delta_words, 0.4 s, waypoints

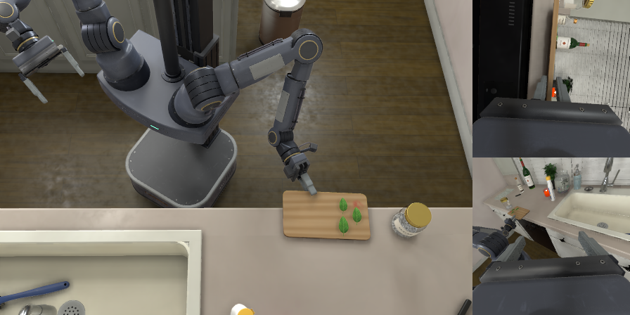R -432 978 667, 62 43 -66, -77 17 -62, 110. L 294 1289 486, 41 0 -91, 0 -100 0, 18. Camera 1296, 4 90 43, 100 -4 0

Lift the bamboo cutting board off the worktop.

R right 0 L right 4 up 1 near 19 tipaway 0 close 3
